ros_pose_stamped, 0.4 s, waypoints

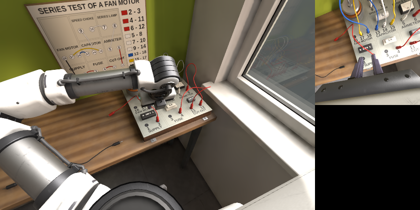R 597 -145 162, 41 0 -91, -3 -100 -1, 24. Base. Camera 244 -28 566, 63 -24 -74, -35 -94 0
pose: {position: {x: 0.5968, y: -0.1446, z: 0.1619}, orientation: {x: -0.978, y: 0.013, z: -0.209, w: 0.001}}
gripper: {position: 0.0241}
base: {forward: 0.0000, left: 0.0000, turn_left: 0.000}

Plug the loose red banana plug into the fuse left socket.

pose: {position: {x: 0.6531, y: -0.0965, z: 0.1546}, orientation: {x: -0.967, y: 0.245, z: -0.071, w: -0.013}}
base: {forward: -0.0003, left: -0.0001, turn_left: 0.000}
